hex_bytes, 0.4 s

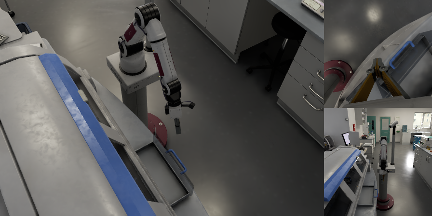R 101 1436 904, 15 94 -30, 0 -31 -95, 0. Camera 2315, 1 81 59, 100 -1 0

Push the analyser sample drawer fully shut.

8529009567EC80BBA3FF9
